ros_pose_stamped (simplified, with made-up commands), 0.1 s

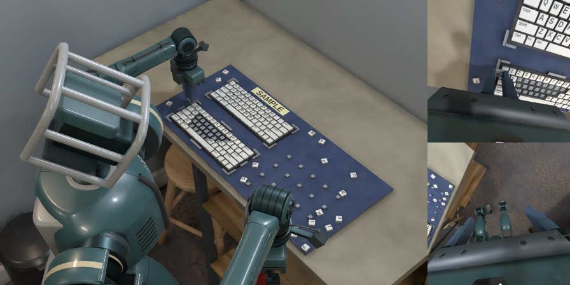R 390 -146 289, 0 0 -100, 0 -100 0, 110. L 151 624 52, 0 0 -100, 67 -74 0, 15. Base. Camera 385 -846 1395, -8 68 -72, 100 4 -7
right_pose: {position: {x: 0.3902, y: -0.1460, z: 0.2886}, orientation: {x: -1.000, y: 0.000, z: 0.000, w: 0.000}}
right_gripper: {position: 0.1100}
left_pose: {position: {x: 0.1507, y: 0.6239, z: 0.0520}, orientation: {x: -0.933, y: -0.360, z: 0.002, w: 0.002}}
left_gripper: {position: 0.0151}
base: {forward: 0.0000, left: 0.0000, turn_left: 0.000}

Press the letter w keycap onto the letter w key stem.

left_pose: {position: {x: 0.1593, y: 0.6059, z: 0.0530}, orientation: {x: -0.993, y: -0.119, z: 0.001, w: 0.002}}
left_gripper: {position: 0.0113}
base: {forward: -0.0002, left: 0.0000, turn_left: 0.000}
